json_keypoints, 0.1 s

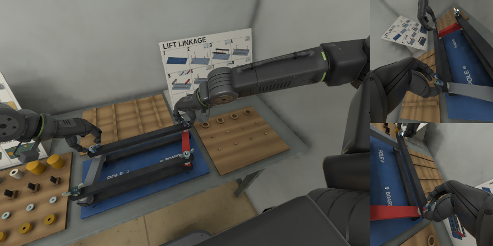R 460 -148 124, 0 1 -100, 79 62 0, 25, tips 10 20 104, 20 57 105, 5 57 106, -8 34 55, -18 33 50. L 469 149 127, 1 0 -100, -39 92 0, 25, tips 16 -19 105, 19 -57 106, 5 -57 105, -8 -34 55, -18 -33 50. Base. Head -20 50. Camera 127 -26 540, 60 -22 -77, -34 -94 0
{"right": {"points": [461.0, -149.1, 244.3, 442.8, -162.0, 124.3, 478.0, -134.5, 124.4], "thumb": [10.4, 19.7, 104.4], "index": [19.7, 56.6, 105.2], "middle": [5.4, 57.5, 105.6], "ring": [-8.1, 33.6, 55.3], "little": [-18.2, 32.6, 50.3]}, "left": {"points": [468.1, 148.8, 246.9, 460.2, 169.5, 126.9, 477.7, 127.9, 127.0], "thumb": [16.1, -19.2, 105.1], "index": [19.1, -57.0, 105.6], "middle": [5.3, -56.8, 105.1], "ring": [-8.3, -34.1, 55.3], "little": [-17.7, -33.1, 49.8]}, "base": [0.0, 0.0, 0.000], "head": [-0.352, 0.869]}

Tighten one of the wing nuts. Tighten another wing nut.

{"right": {"points": [462.4, -150.0, 245.7, 450.4, -158.6, 125.7, 474.0, -140.5, 125.7], "thumb": [22.0, 29.6, 102.5], "index": [19.8, 55.9, 105.0], "middle": [3.2, 54.0, 103.8], "ring": [-8.2, 33.7, 55.4], "little": [-18.0, 32.6, 50.3]}, "left": {"points": [466.6, 147.9, 248.0, 461.2, 161.4, 127.9, 472.4, 133.6, 128.1], "thumb": [5.2, -27.2, 102.6], "index": [21.0, -51.4, 104.6], "middle": [5.4, -56.9, 105.2], "ring": [-8.4, -34.2, 54.9], "little": [-17.9, -33.2, 49.6]}}
